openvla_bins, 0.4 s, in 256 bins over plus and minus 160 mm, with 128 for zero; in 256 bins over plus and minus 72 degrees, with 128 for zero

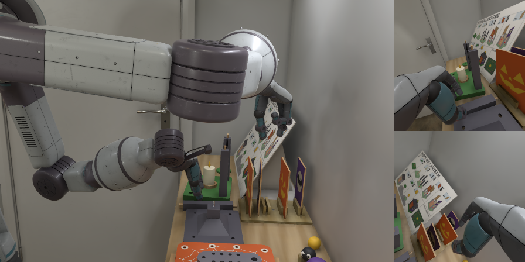R 217 3 1155, -2 96 28, 87 -12 48, 25, tips 21 26 153, 22 90 155, 9 54 93. L 4 186 1260, 29 87 40, 5 40 -92, 33, tips 22 -31 153, 30 -85 155, 6 -85 154. Base. Camera 1414, 2 -96 -27

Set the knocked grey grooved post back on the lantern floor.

128 128 128 128 128 128 53 128 128 128 128 128 128 128 128 128 130 141 132 128 128 129 73 128 128 128 128 128 128 128 128 128 128 128 128
